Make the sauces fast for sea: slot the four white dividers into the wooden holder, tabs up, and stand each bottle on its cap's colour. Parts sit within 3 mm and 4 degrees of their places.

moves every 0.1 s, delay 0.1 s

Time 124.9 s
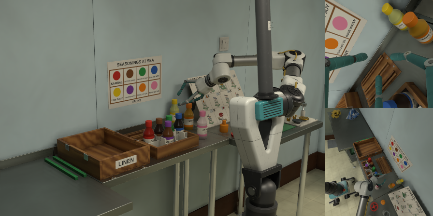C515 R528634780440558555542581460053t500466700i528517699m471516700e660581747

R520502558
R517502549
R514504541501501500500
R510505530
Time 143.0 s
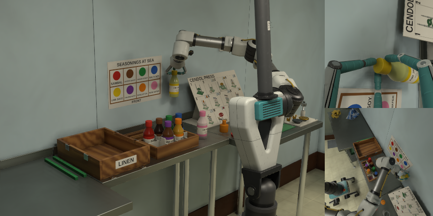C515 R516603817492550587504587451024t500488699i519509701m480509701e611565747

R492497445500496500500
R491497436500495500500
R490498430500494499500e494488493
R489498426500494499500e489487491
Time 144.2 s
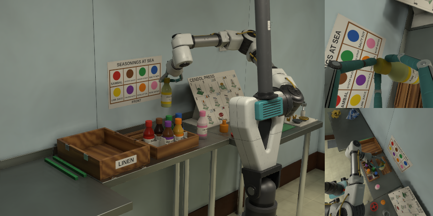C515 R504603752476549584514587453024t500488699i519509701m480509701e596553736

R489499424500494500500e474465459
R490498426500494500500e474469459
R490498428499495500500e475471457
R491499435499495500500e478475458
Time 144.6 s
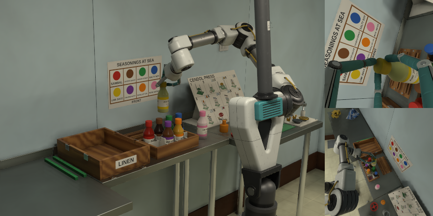C515 R499603729471549582517587454024t500488699i519509701m480509701e587542723

R492500442499496500500e479481463
R493504453500496500500e481489472
R495510462
R496521472500497500500
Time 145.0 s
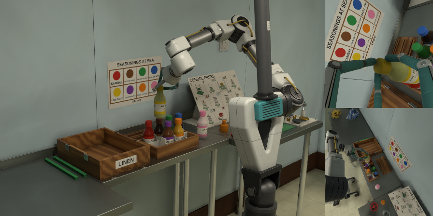C515 R496604713467549581519587454024t500488699i519509701m480509701e580537712

R497531478
R498537485
R499538490
R500532494
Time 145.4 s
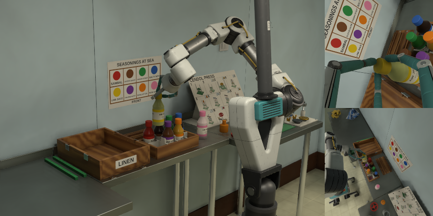C515 R495613708466550580519587454024t500488699i519509701m480509701e573541710

R500524496
R500514498
hold
hold
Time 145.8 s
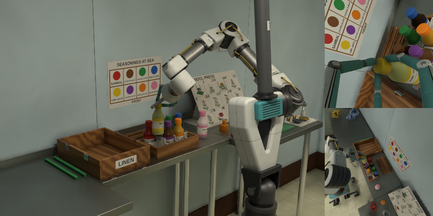C515 R495621707466550580519587454024t500488699i519509701m480509701e570544710

hold
hold
hold
hold
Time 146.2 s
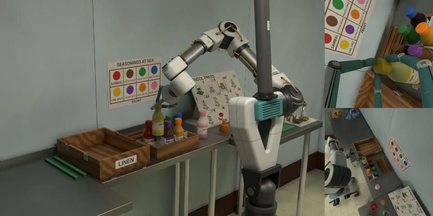C515 R495621707466550580519587454024t500488699i519509701m480509701e570544710

R500499498
hold
R500500498
hold
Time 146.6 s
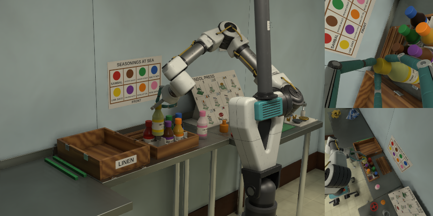C515 R495622707466550580519587454024t500488699i519509701m480509701e569544710

hold
hold
R501503499
R501508500
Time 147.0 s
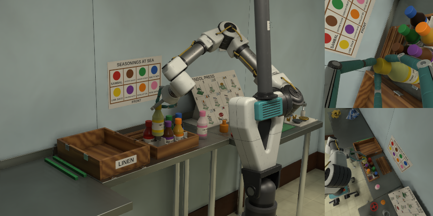C515 R495622707466550580519587454024t500488699i519509701m480509701e569544710

R501516500
R501522500
R501529499e487513499
R500534499
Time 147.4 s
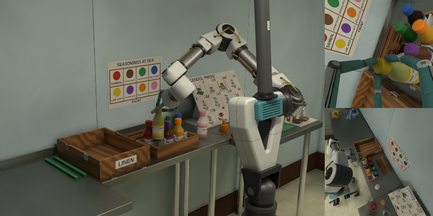C515 R496628708466550580519587454024t500488699i519509701m480509701e567547710

R500535498
R500534498
R500528498
R501524498
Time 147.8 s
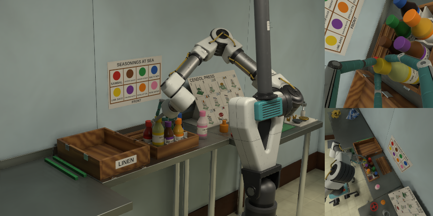C515 R496640708466550580519587454024t500488699i519509701m480509701e561553710

R501518498
R501513499
R500508499
hold
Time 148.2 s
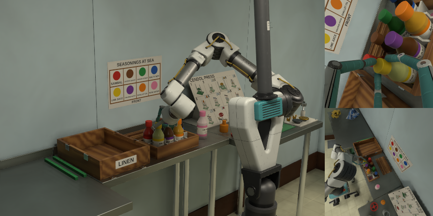C515 R496645708466550580519587454024t500488699i519509701m480509701e559556710

R500500498
hold
hold
Rt500489500i512507500m488507500
Rt500492499
